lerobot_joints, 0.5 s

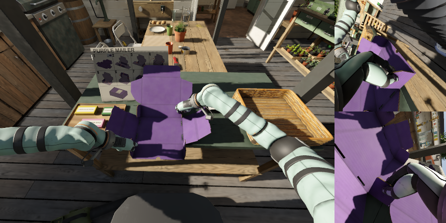R joints 48 36 -40 92 86 -70 -33, 537 -74 73, 38 0 -93, 0 100 0, 0, tips 13 32 104, 18 44 105, 3 43 106. L joints 56 76 -78 132 71 -36 -11, 347 156 59, 25 0 -97, -1 100 0, 0, tips 14 -32 104, 19 -41 105, 3 -42 105. Torso joints 257. Base. Head 0 45. Camera 130 0 578, 63 0 -78, 0 -100 0
{"right_j1.pos": 48.3, "right_j2.pos": 36.2, "right_j3.pos": -40.3, "right_j4.pos": 92.3, "right_j5.pos": 85.7, "right_j6.pos": -69.8, "right_j7.pos": -32.6, "right_grip.pos": 0, "right_thumb_x.pos": 13.1, "right_thumb_y.pos": 31.8, "right_thumb_z.pos": 104.1, "right_index_x.pos": 18.0, "right_index_y.pos": 44.0, "right_index_z.pos": 104.8, "right_middle_x.pos": 3.0, "right_middle_y.pos": 43.3, "right_middle_z.pos": 105.6, "left_j1.pos": 56.1, "left_j2.pos": 75.8, "left_j3.pos": -78.4, "left_j4.pos": 132.0, "left_j5.pos": 71.4, "left_j6.pos": -35.6, "left_j7.pos": -10.5, "left_grip.pos": 0, "left_thumb_x.pos": 13.8, "left_thumb_y.pos": -32.0, "left_thumb_z.pos": 103.8, "left_index_x.pos": 19.1, "left_index_y.pos": -41.4, "left_index_z.pos": 104.6, "left_middle_x.pos": 3.0, "left_middle_y.pos": -41.9, "left_middle_z.pos": 104.9, "t1.pos": 257.4, "forward.pos": 0.0, "left.pos": 0.0, "turn_left.pos": 0.0, "pan.pos": -0.1, "tilt.pos": 44.7}

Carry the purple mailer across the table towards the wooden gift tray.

{"right_j1.pos": 48.2, "right_j2.pos": 36.1, "right_j3.pos": -40.3, "right_j4.pos": 92.2, "right_j5.pos": 85.5, "right_j6.pos": -69.6, "right_j7.pos": -32.7, "right_grip.pos": 26, "right_thumb_x.pos": 13.1, "right_thumb_y.pos": 19.0, "right_thumb_z.pos": 104.3, "right_index_x.pos": 18.0, "right_index_y.pos": 57.8, "right_index_z.pos": 105.3, "right_middle_x.pos": 3.5, "right_middle_y.pos": 56.7, "right_middle_z.pos": 105.1, "left_j1.pos": 56.1, "left_j2.pos": 75.7, "left_j3.pos": -78.4, "left_j4.pos": 131.8, "left_j5.pos": 71.3, "left_j6.pos": -35.5, "left_j7.pos": -10.5, "left_grip.pos": 0, "left_thumb_x.pos": 18.0, "left_thumb_y.pos": -59.3, "left_thumb_z.pos": 89.6, "left_index_x.pos": 15.7, "left_index_y.pos": -27.6, "left_index_z.pos": 97.4, "left_middle_x.pos": 4.4, "left_middle_y.pos": -29.2, "left_middle_z.pos": 97.3, "t1.pos": 257.2, "forward.pos": 0.0, "left.pos": -0.1, "turn_left.pos": 0.0, "pan.pos": 0.1, "tilt.pos": 44.6}
